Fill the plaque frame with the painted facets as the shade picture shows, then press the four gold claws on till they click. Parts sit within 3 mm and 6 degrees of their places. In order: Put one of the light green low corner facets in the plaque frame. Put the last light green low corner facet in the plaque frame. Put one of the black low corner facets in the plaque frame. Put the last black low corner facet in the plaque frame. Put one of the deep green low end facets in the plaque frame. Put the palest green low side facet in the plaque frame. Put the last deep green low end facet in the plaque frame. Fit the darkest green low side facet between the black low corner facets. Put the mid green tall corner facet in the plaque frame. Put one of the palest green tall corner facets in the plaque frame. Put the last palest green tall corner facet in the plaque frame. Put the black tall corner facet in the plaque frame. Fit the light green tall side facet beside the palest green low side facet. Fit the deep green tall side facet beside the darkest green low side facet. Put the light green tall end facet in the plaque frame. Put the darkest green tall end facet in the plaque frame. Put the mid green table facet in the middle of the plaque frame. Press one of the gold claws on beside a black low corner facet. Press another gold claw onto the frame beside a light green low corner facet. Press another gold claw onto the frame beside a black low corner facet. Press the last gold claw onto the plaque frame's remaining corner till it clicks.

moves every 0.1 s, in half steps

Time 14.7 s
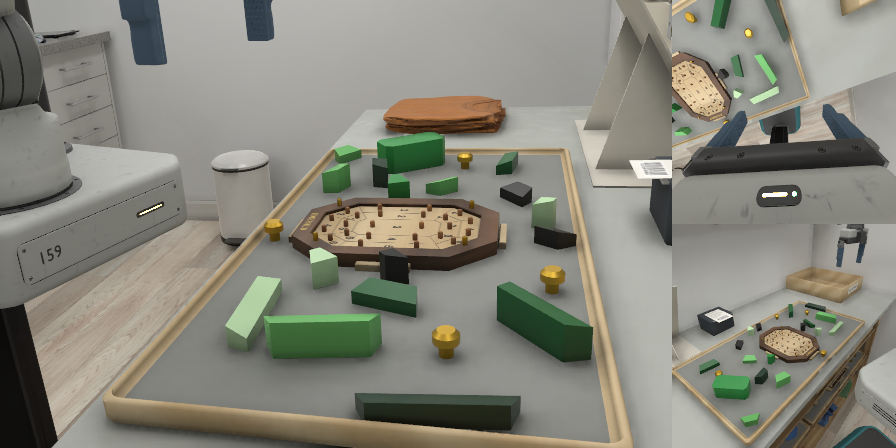C520 R473518381500600500449500414110e410426441

R500500500500500500460
R504502507500498500460
R508506516500496500460
R524514543500488500460
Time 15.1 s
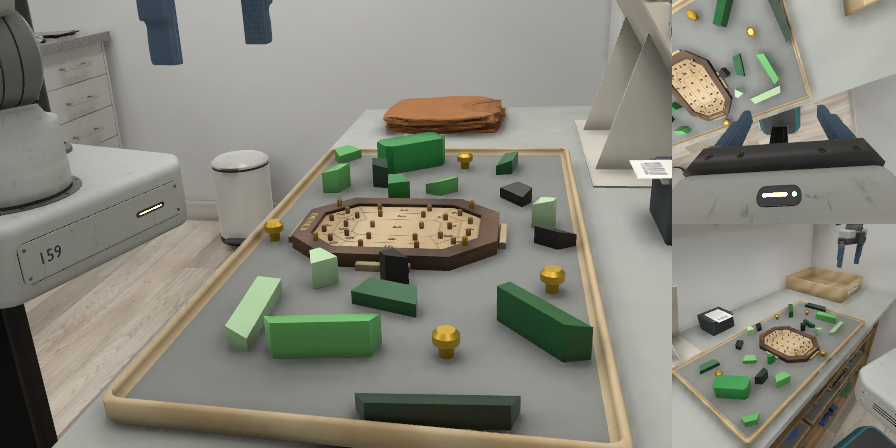C520 R474519383500600500450500413089e410426441

R542522572500480500460
R554530597500474500460
R561536606500472500460
R561544608502470499500
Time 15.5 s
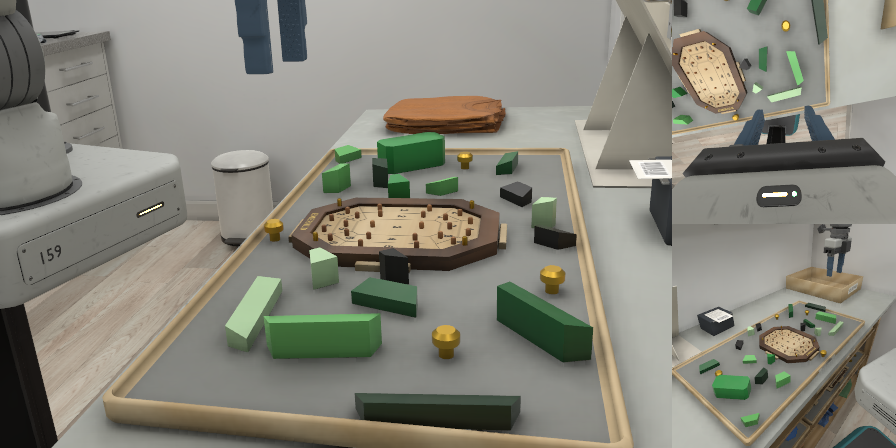C520 R485525402499600500467499406053e412426445

R564550609502470499500
R562556610502470499500
R562558612499470498500
R562562610501470498500
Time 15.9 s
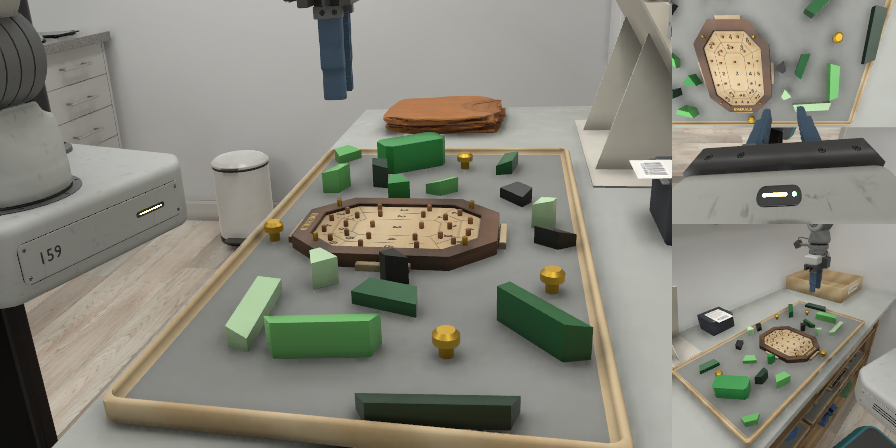C520 R495535422499600499484499401036e420427447

R562564612502470499500
R564566609502470499500
R564566611502470499500
R562564610501470498500
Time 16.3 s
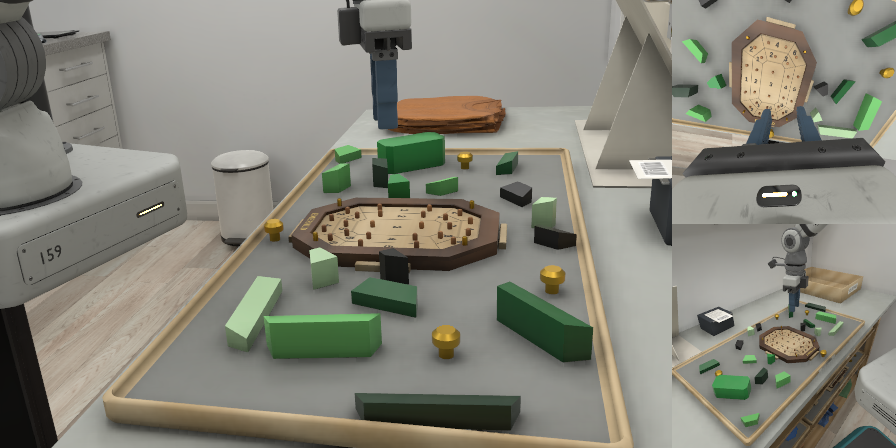C520 R509549447499600500508500400036e434432452

R564562609501470498500
R564558609502470499500
R564556611502470499500
R562556612500470500500
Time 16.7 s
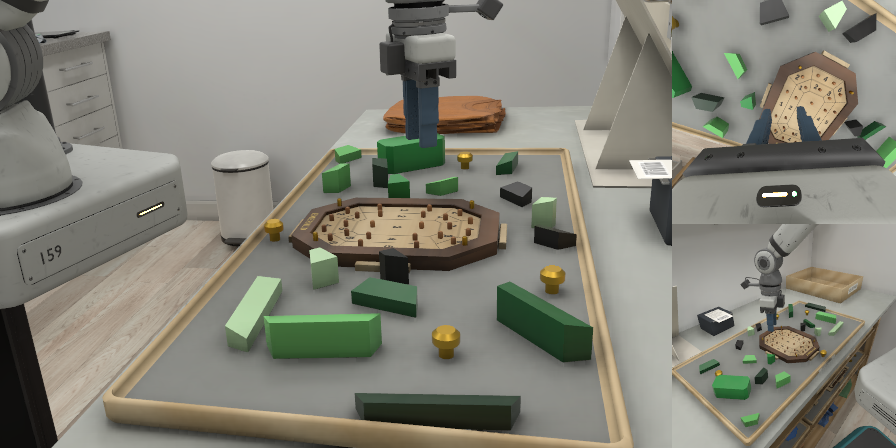C520 R521561469499600500528500404036e449440460

R562556612499470498500
R560552604501472498500
R555546593502476499500
R541532570502482499500
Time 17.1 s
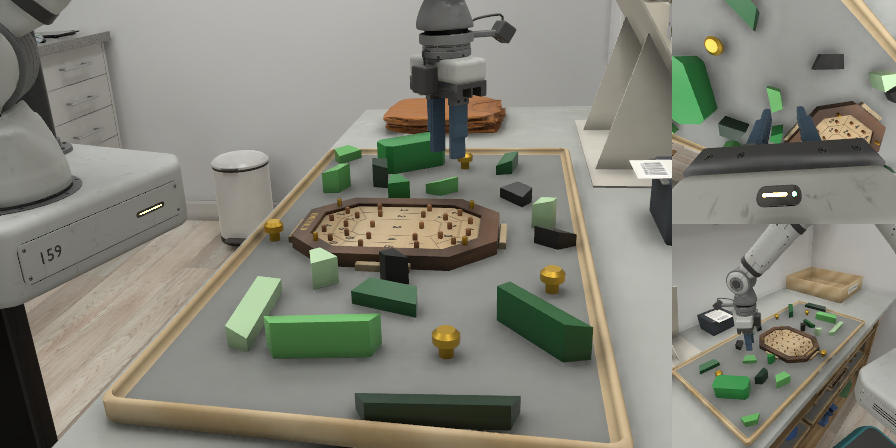C520 R531571489499600500545500411036e461451471

R526520545502488499500
R511508520
hold
hold
R500500500
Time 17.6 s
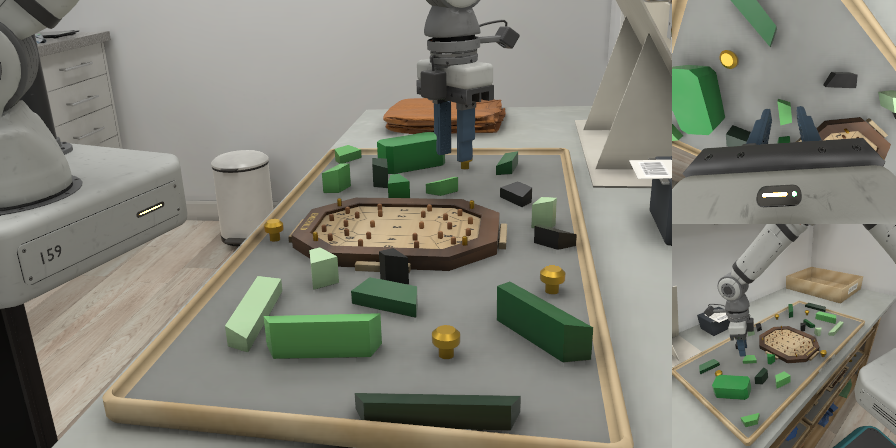C520 R534572493500600500548500413036e464455474

hold
hold
R499502498
R498514499
R497528497
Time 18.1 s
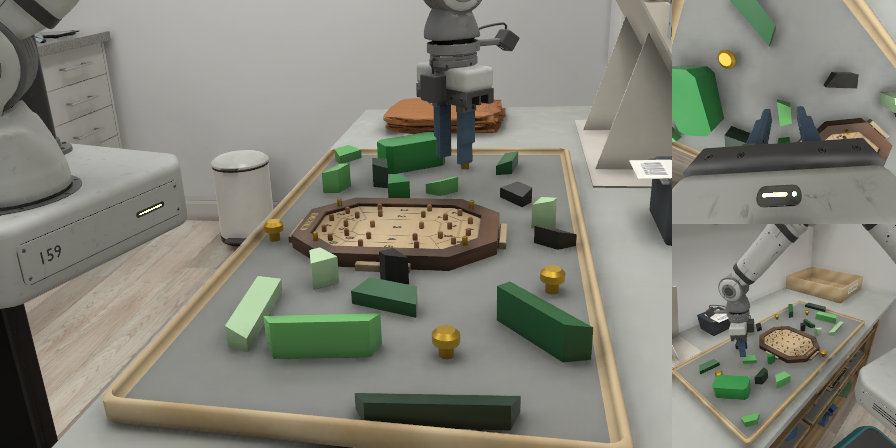C520 R533574493500600500548501412036e465455474

R498538499
R499540498
R498532501
R500520500
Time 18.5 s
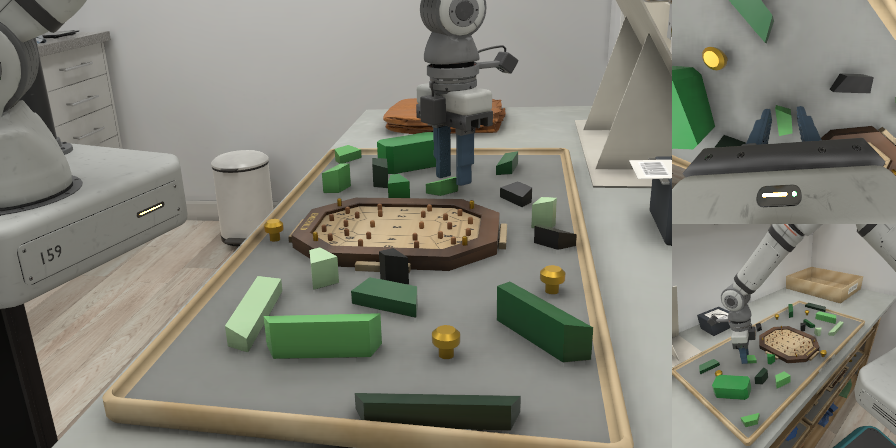C520 R533581492500600500548501412036e468459475

R500508500
hold
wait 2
R500500500500500500464
hold
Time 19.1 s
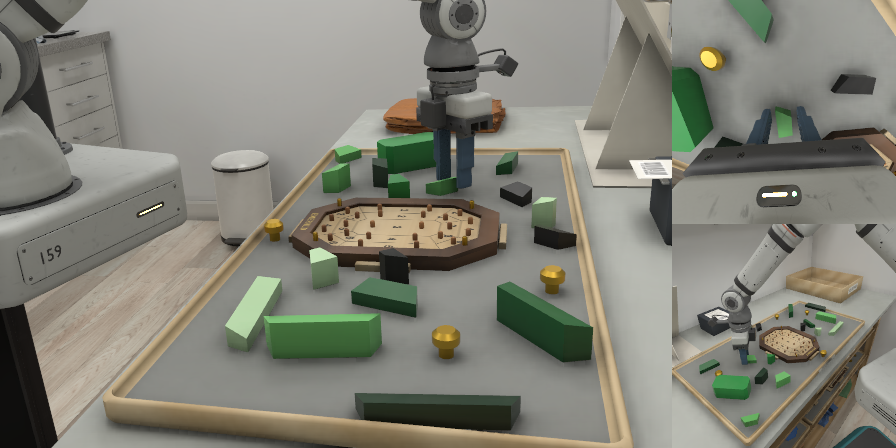C520 R533582492500600500548500412036e468459475

hold
hold
hold
hold
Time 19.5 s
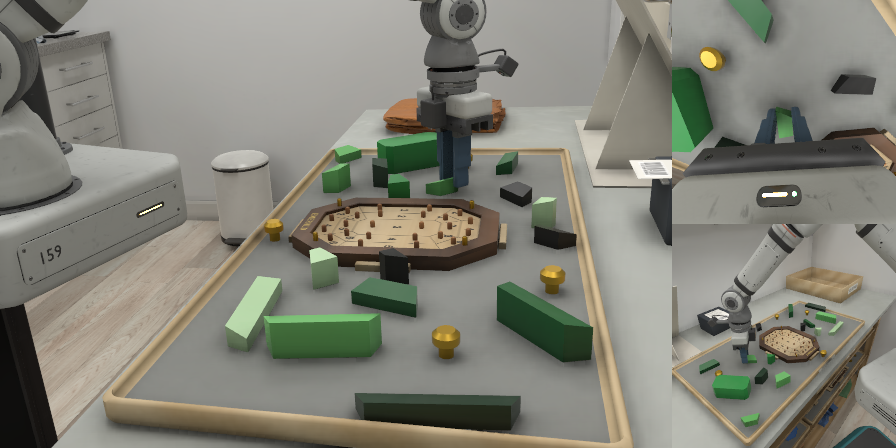C520 R533582492500600500548501412021e468459475

R498488501
R498470501
R493450498
R485438490
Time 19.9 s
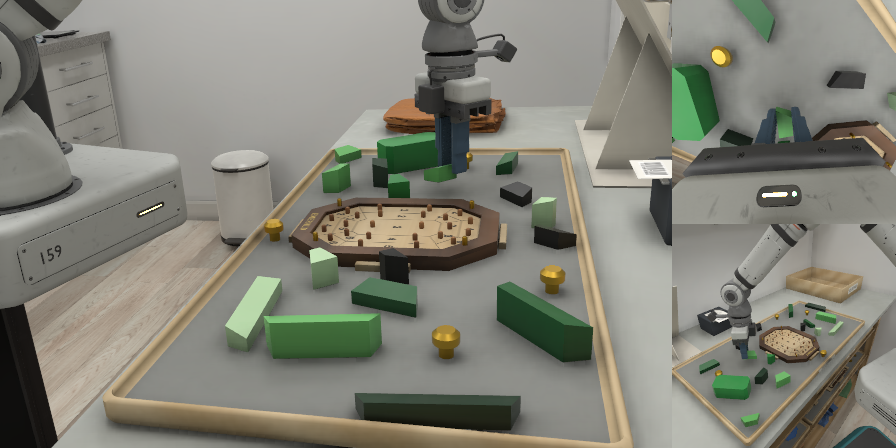C520 R533577492500600500548500412021e466456474

R460440473500498500500
R430454452
R405474438498496501500
R392488429
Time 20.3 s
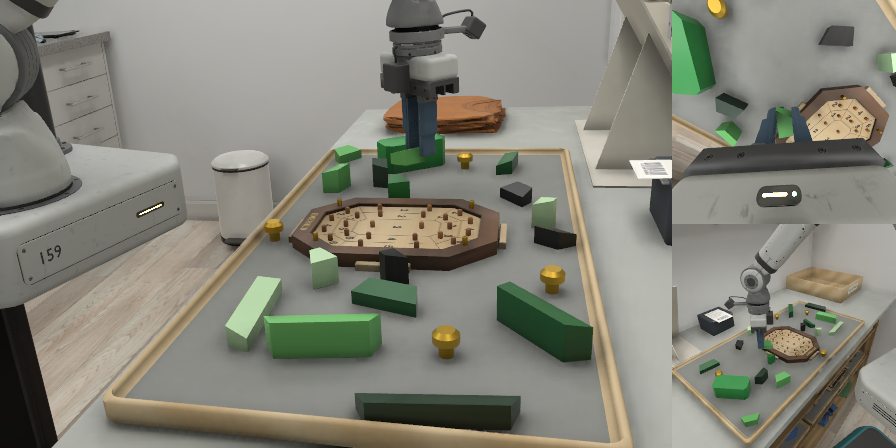C520 R518567482500600500550500413021e455445469

R393502431498496501500
R403514437
R425524451
R453532469
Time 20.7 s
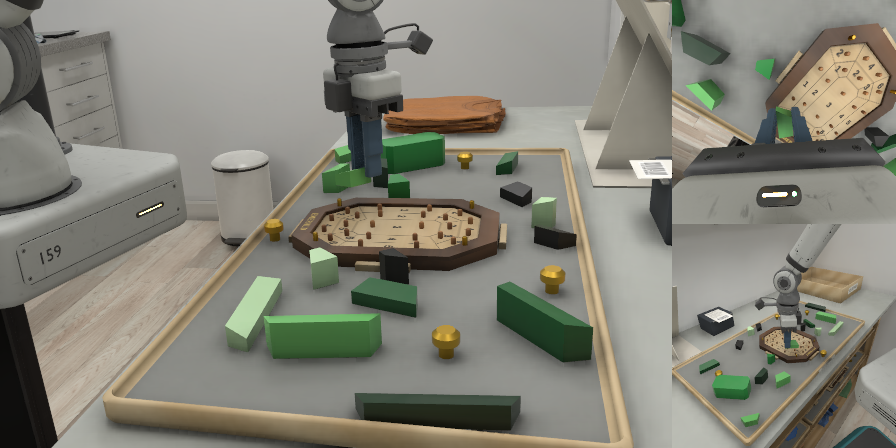C520 R502570471501600500551500414021e445438463

R478530485
R493520496
hold
R500502500
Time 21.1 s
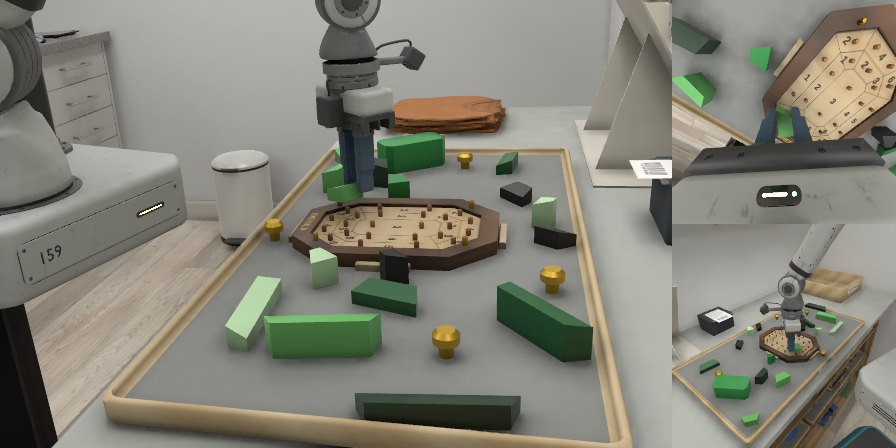C520 R499574469500600500551500414021e446439463

hold
hold
R498504501500498500500
R496510501
R496514501
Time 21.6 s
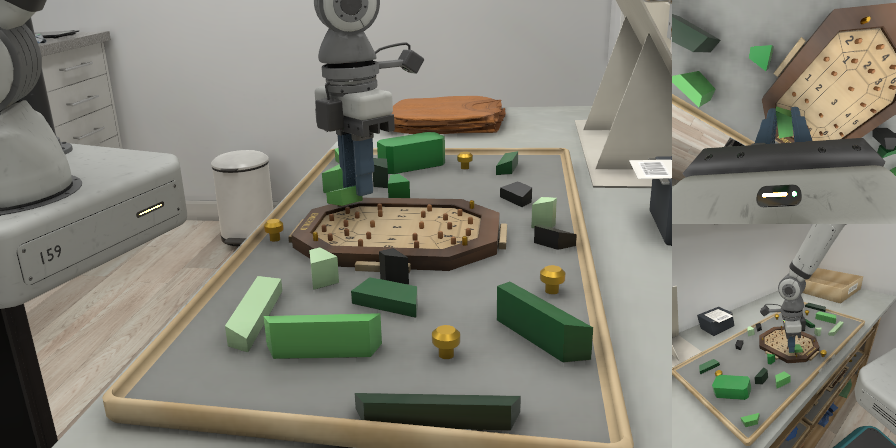C520 R499575469500600500552500415021e447439463

R498514501
R498514501
R500514500
R500512500
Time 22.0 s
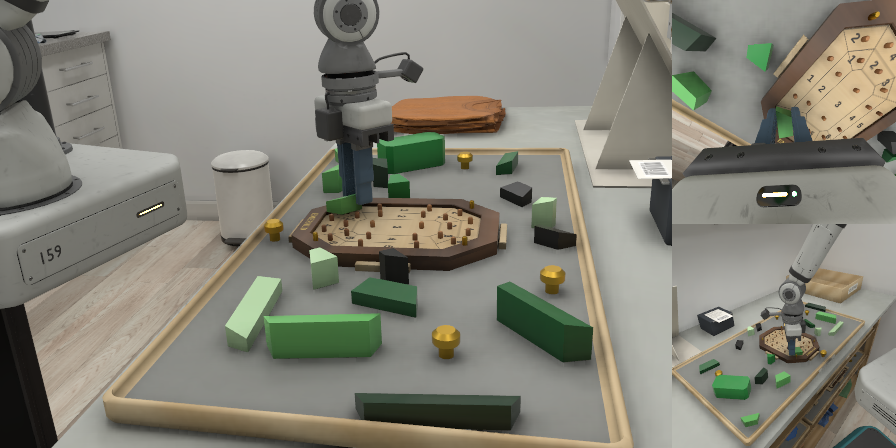C520 R498578469500600500552500415021e449440463

R500510500
hold
hold
R500504500500500500510
hold
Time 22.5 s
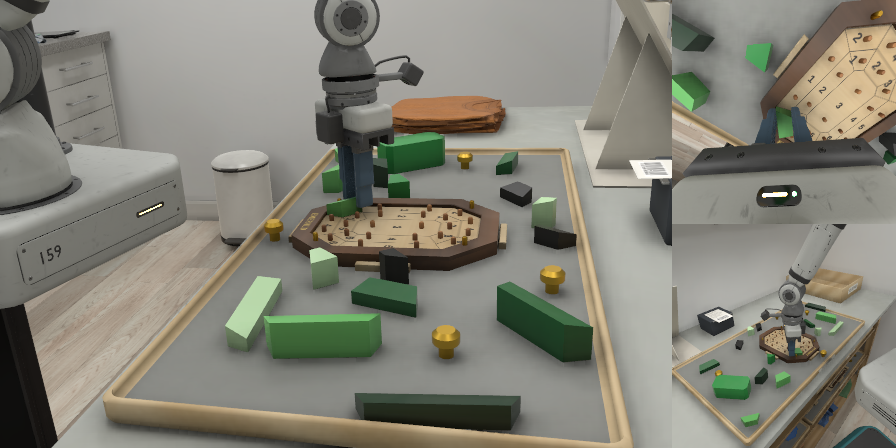C520 R498579469500600500552500415021e450441463

hold
hold
R500500500
hold
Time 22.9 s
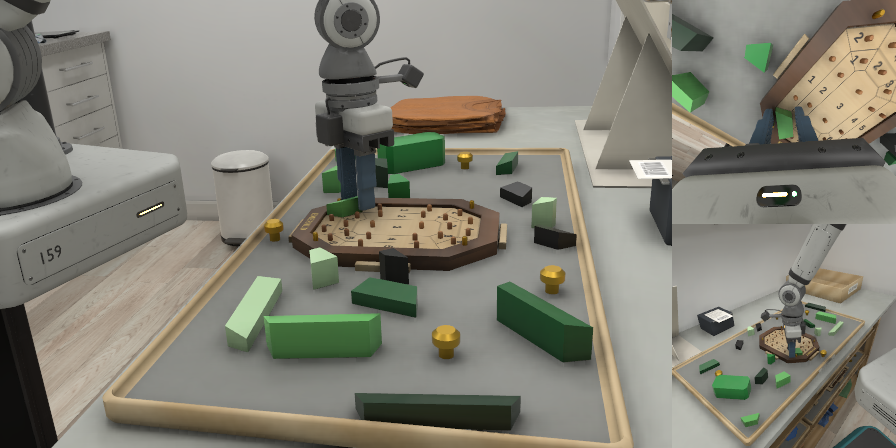C520 R498579469500600500552500415031e450441463

hold
hold
R500486500500500500505
R499472502
R499458513500498500500
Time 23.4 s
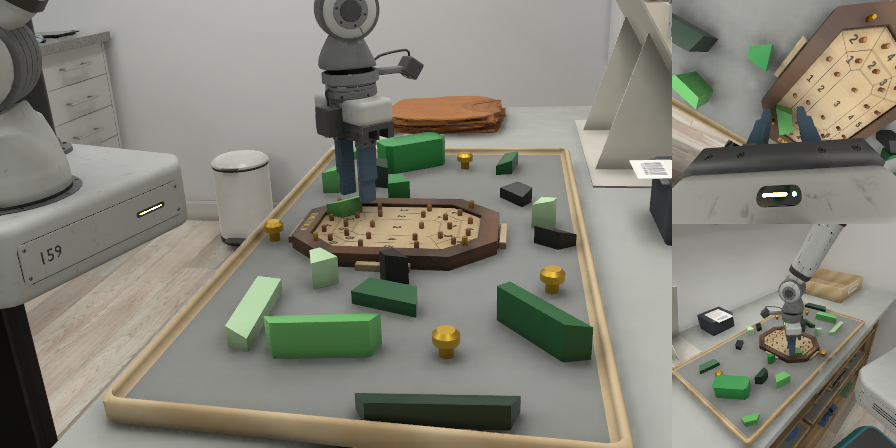C520 R498577469500600500552500415036e448440463

R498454533
R502460572500496500500
R502474609500492500500
R504488635500490500500
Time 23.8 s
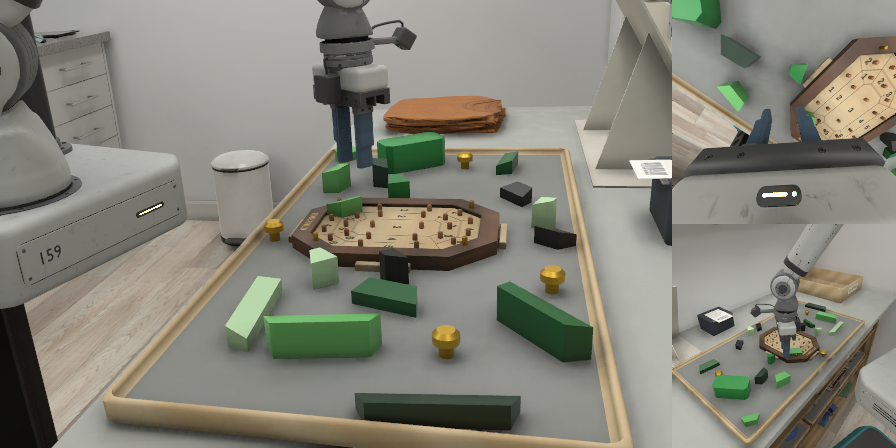C520 R498569482500600499554499416036e443437468

R503496644500490500500
R503500646502490499500
R501502646502490501500
R503508646502490501500
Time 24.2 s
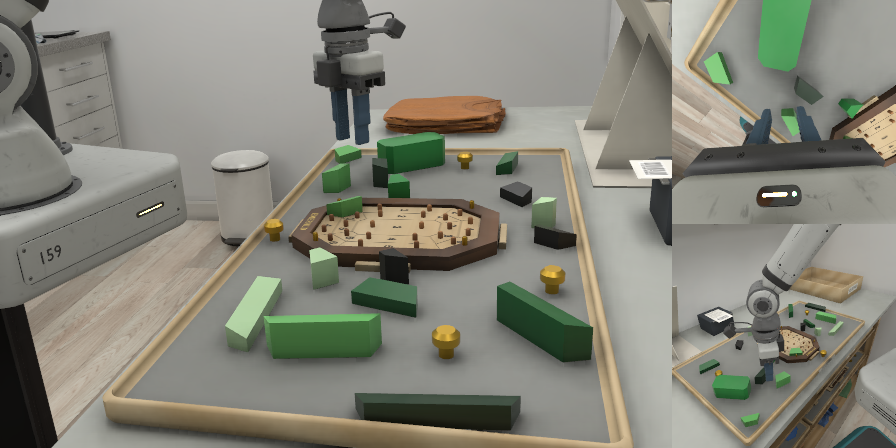C520 R498569511500600499560499420036e444441482

R503514644502490499500
R502524634502490499500
R502530617502492499500
R502528580
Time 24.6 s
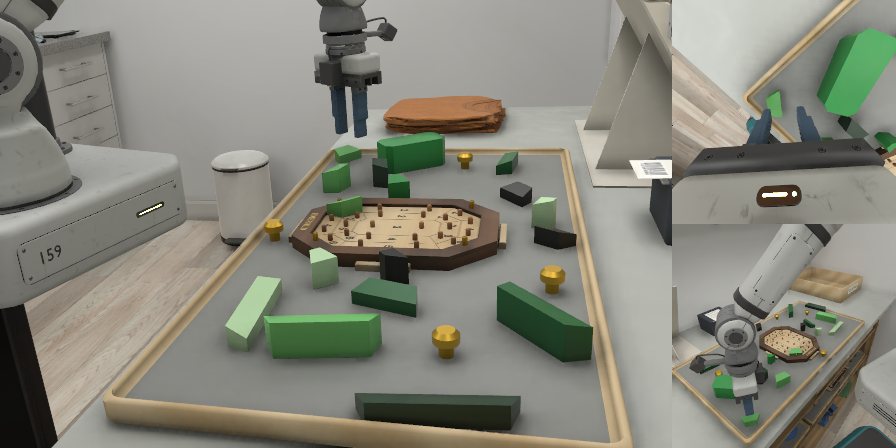C520 R498573537500600499565499424036e446449497

R501520545
R502510516502498499500
hold
hold
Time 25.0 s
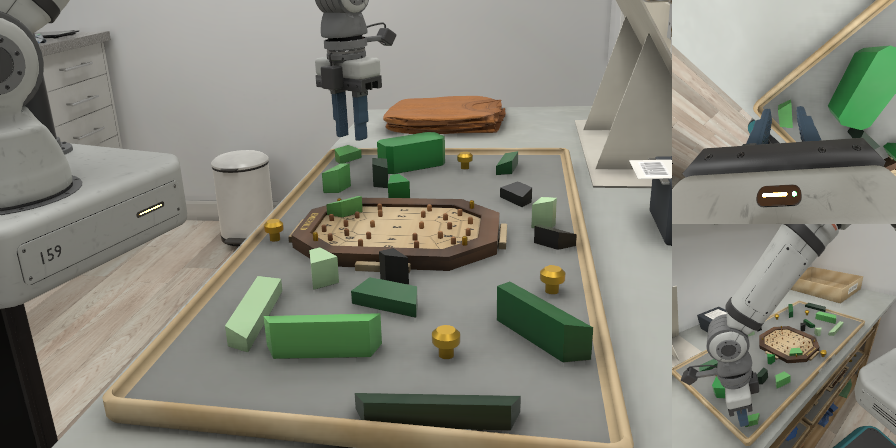C520 R499576544501600500566500425036e447452501

hold
R500510500
R502520501
R502528499
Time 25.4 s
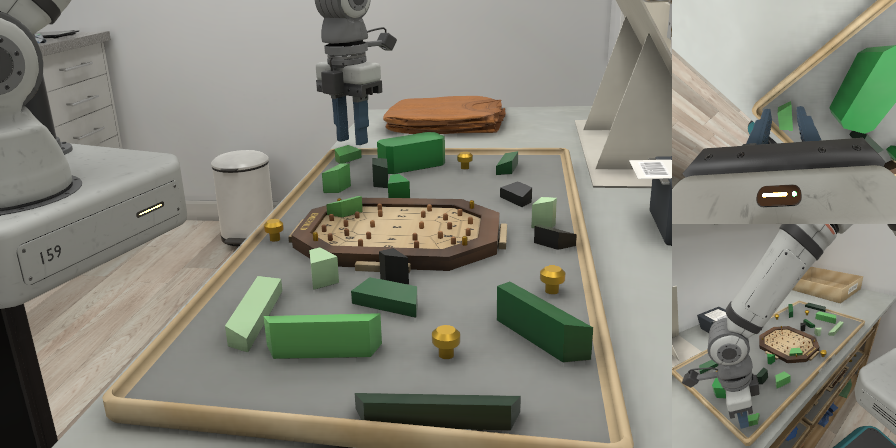C520 R499578544500600500566500425036e448453501

R502528499500498500500
R500522500
R500514500
R500506500
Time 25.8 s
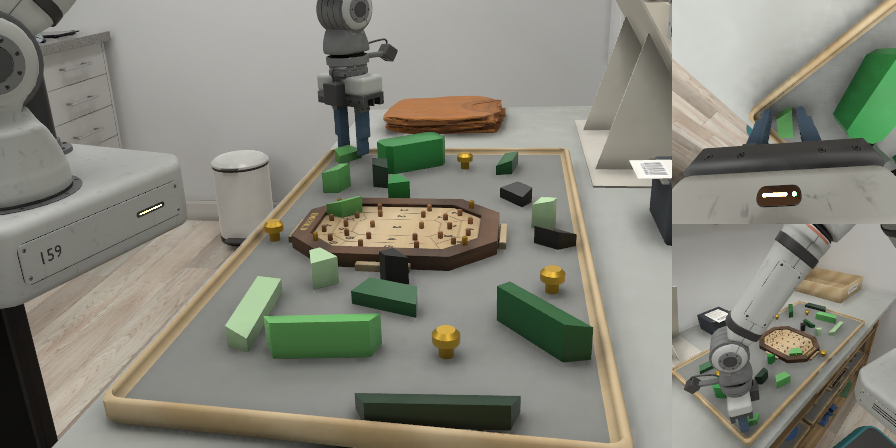C520 R499582544500600500567500426036e450455503

hold
hold
hold
R500498500500500500464
hold
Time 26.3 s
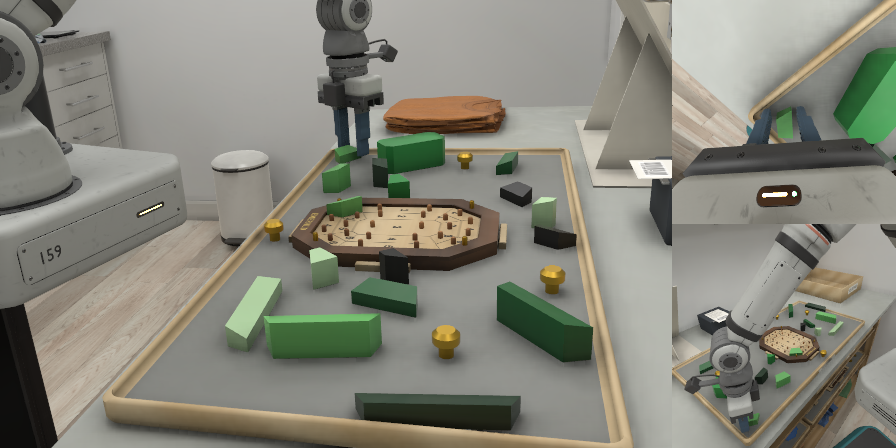C520 R499582543500600500567500426034e450455503

hold
hold
hold
hold
R498490501
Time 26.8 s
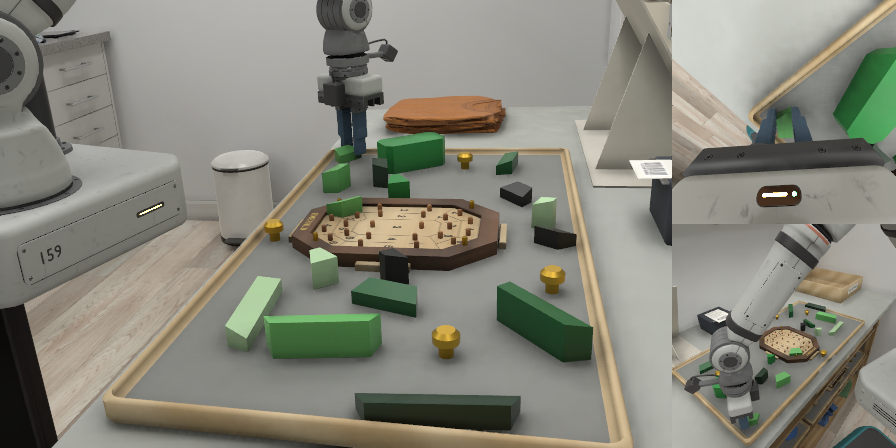C520 R499582543500600500567500426021e450455503

R498470501
R502450493500498500500
R507434480500492500500
R516438450500478500500
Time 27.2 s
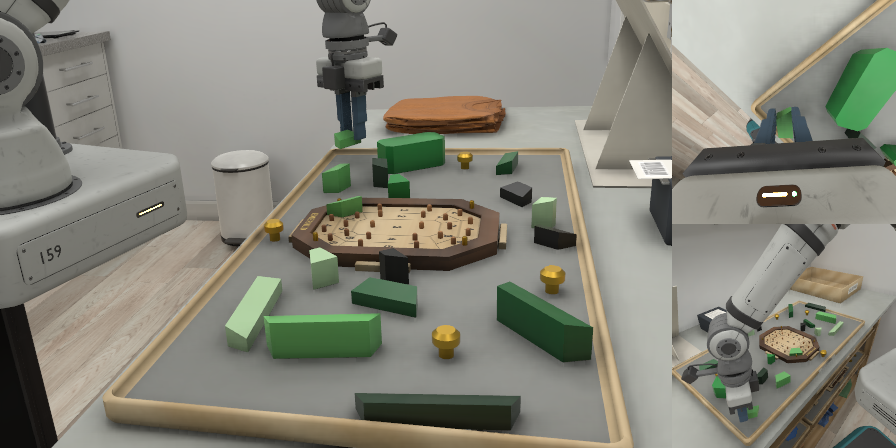C520 R499574542501600500569500427021e447451499

R527452414498460501500
R538472385498444501500
R544488369498438501500
R545498364500436500500
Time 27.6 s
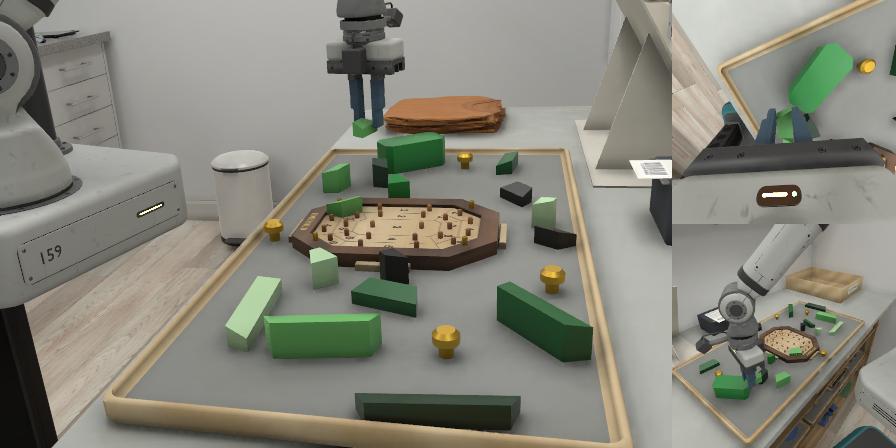C520 R507567522500600500589500454021e447445487

R545500364498436501500
R545500364498434501500
R545500364498434499500
R544500362499434498500
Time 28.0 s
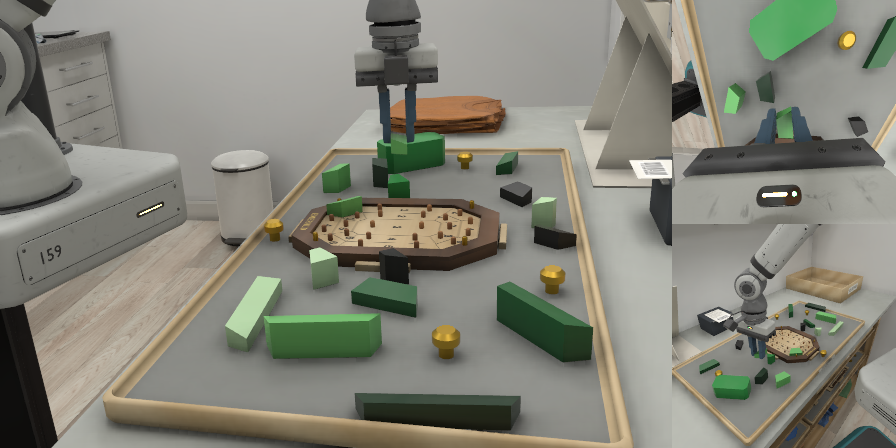C520 R516567495500600500600500498021e452444474

R547500364500434500500
R545504370498438501500
R539514382498444501500
R530524409498456499500
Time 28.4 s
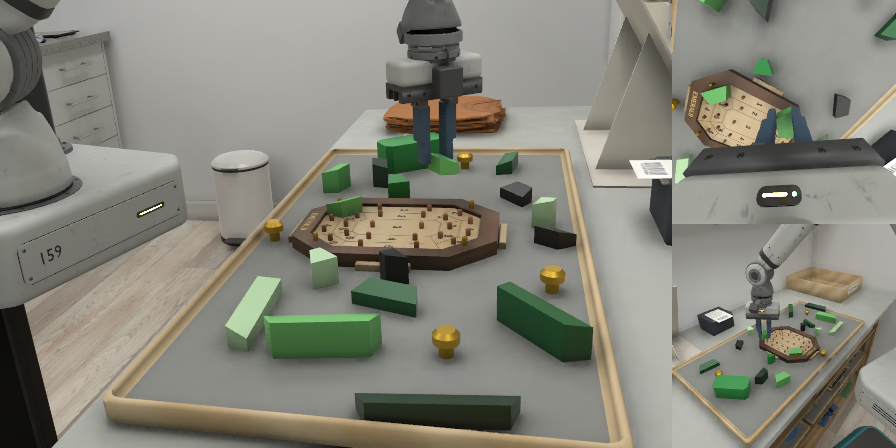C520 R525568469499600501592500539021e457446462

R518532444498472499500
R509530473498486499500
R502520491
hold
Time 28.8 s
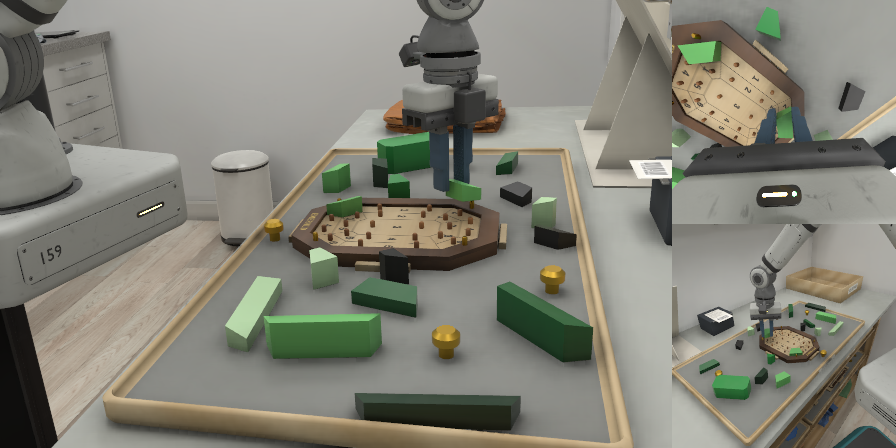C520 R528573461500600500586500551021e461450459

R500502500
R501500502
hold
hold
R499506504
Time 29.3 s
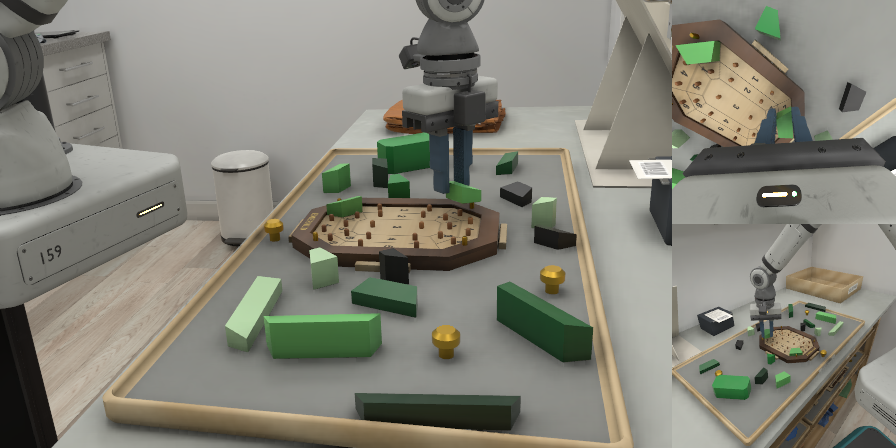C520 R528574461500600500586500551021e461450459

R500514506500498500500
R500518506
R499514502
R498512501
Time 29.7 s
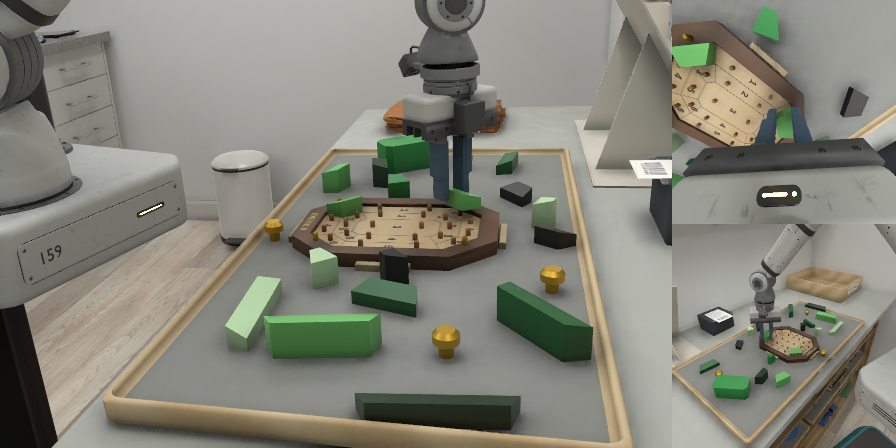C520 R528577462500600500586500552021e463451459

R500512500
R500512500
R500512500
hold
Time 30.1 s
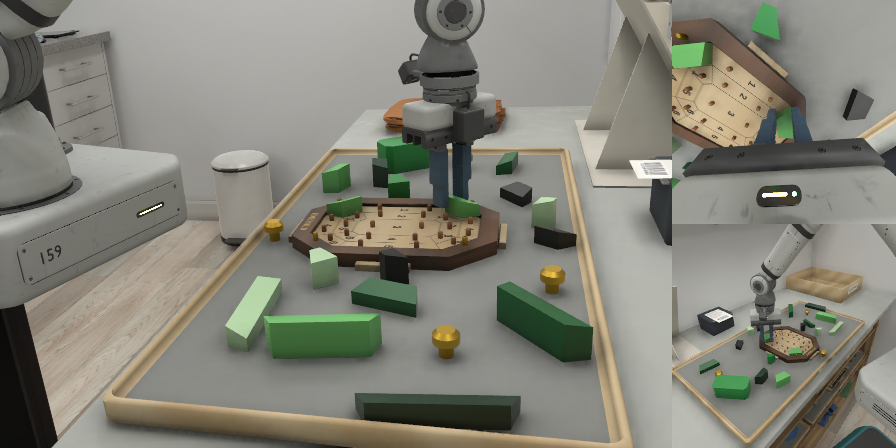C520 R528579462500600499586500552021e464452459

hold
hold
R500500500500500500510
hold
hold
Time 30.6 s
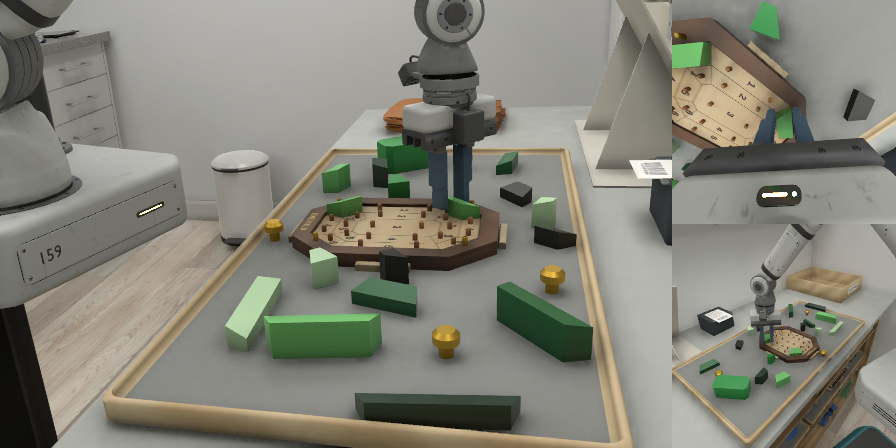C520 R528579462500600500586500552028e464452459

hold
hold
hold
R500486500500500500505
R502472501
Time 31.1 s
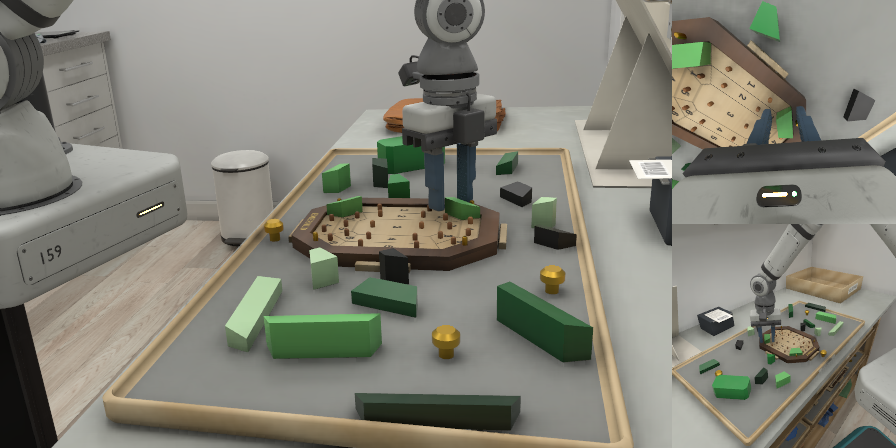C520 R528579462500600500586500552036e464452459

R510458508500502500500
R524456519500506500500
R554464540500512500500
R580476560500516500500
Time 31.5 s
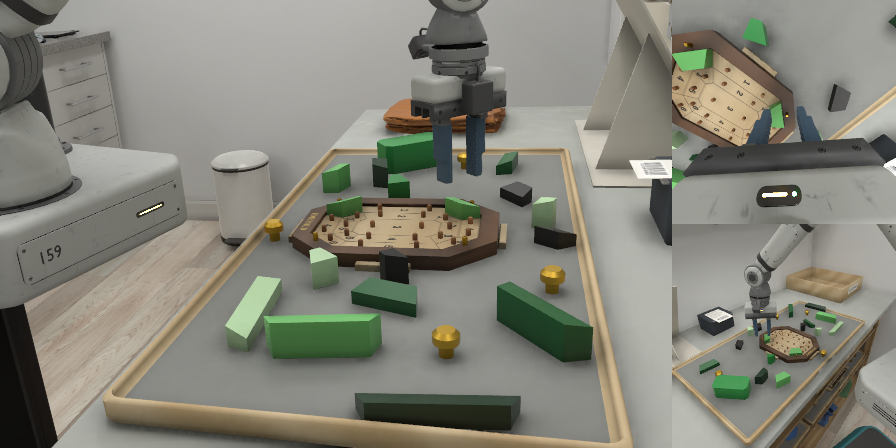C520 R531571465500600500587500549036e463451461

R590496567500516500500
R582510561502516499500
R557522543502512499500
R533528524
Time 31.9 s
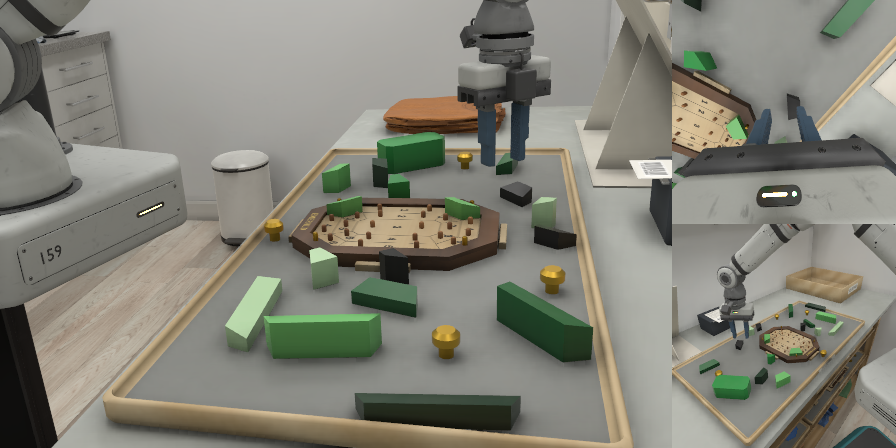C520 R548572478500600500592500539036e472462467

R515528510
R510518506499502498500
R505510503
hold
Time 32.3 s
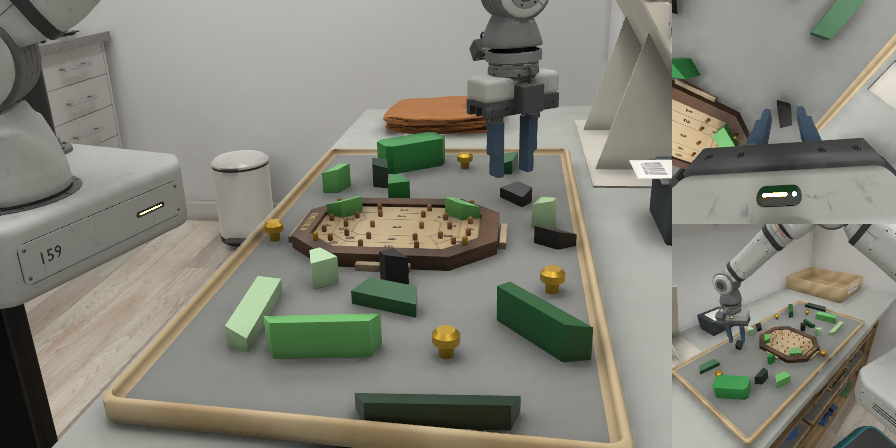C520 R551576480500600500593500537036e474465468

hold
R500500500
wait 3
R500514500
R500526500
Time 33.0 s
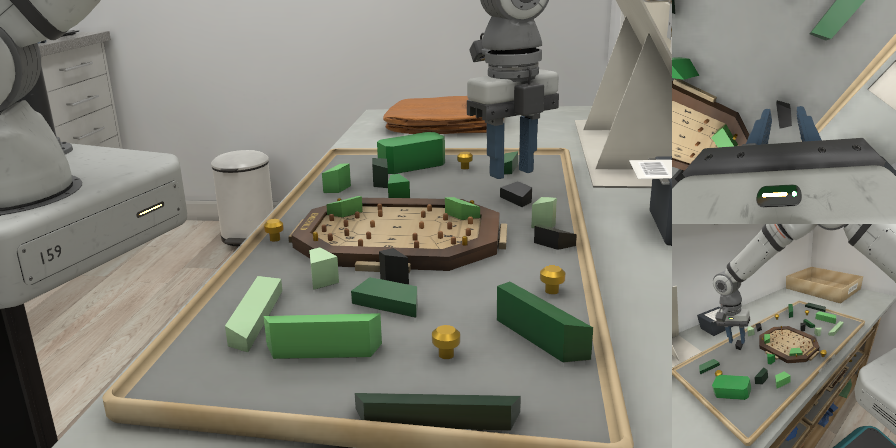C520 R551577480500600500593500537036e475466468

R500532500
R500526500
R498514501
hold
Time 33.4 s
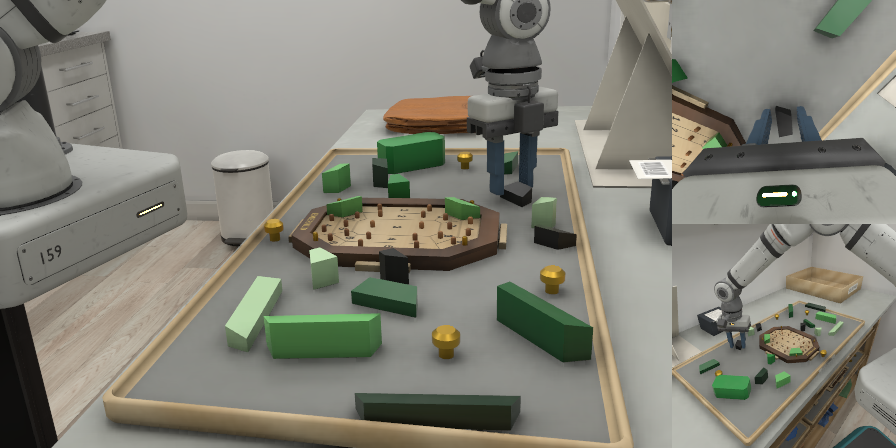C520 R551582480500600500593500537036e476468468

hold
hold
R500500500500500500464
hold
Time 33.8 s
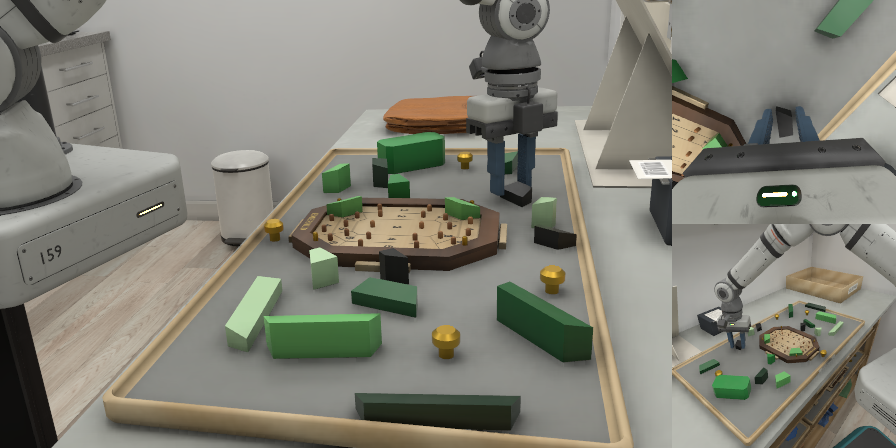C520 R551582480500600500593500537028e476468468

hold
hold
hold
hold
R500490500
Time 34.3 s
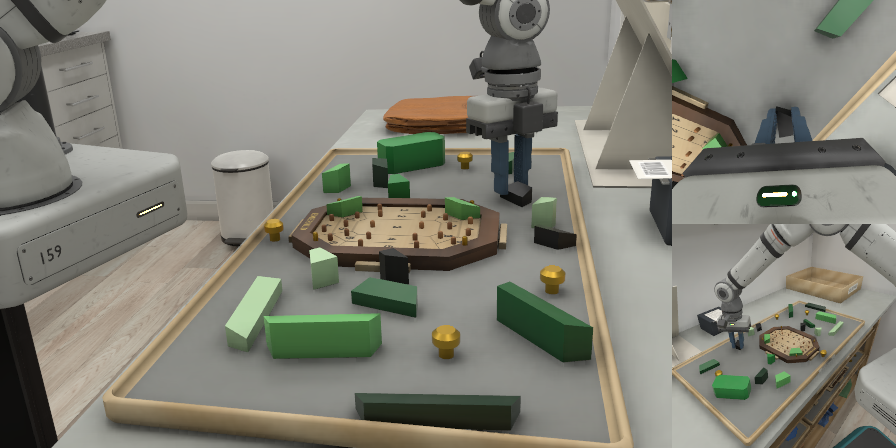C520 R551582480500600500593500537021e476468468

R500470500
R493450498
R481434492500498500500
R455438479501496502500
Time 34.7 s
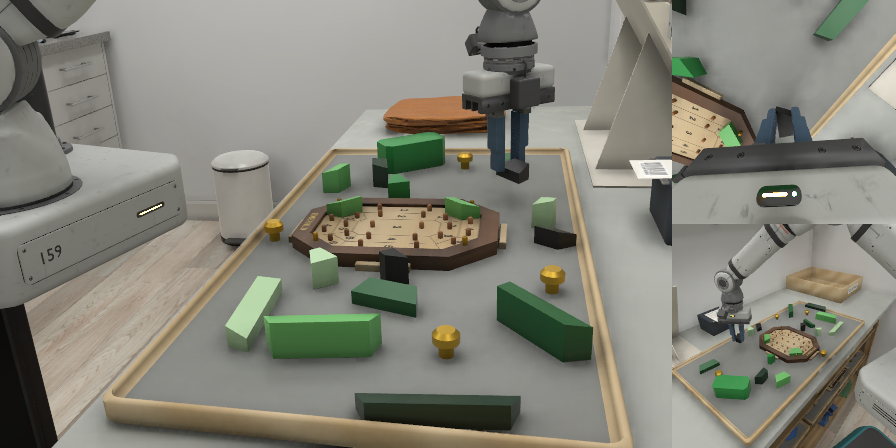C520 R549572479501600500592500538021e473463468

R422452463501494502500
R393474447500494500500
R379488441500492500500
R375498440501490502500
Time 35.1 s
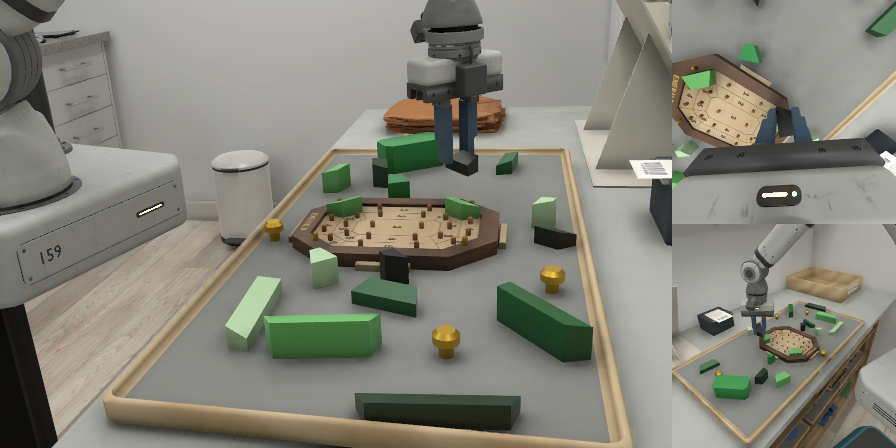C520 R531567470501600500591499542021e460448462

R375500440501490502500
R375500440498492501500
R373500440498492501500
R380506445499492502500
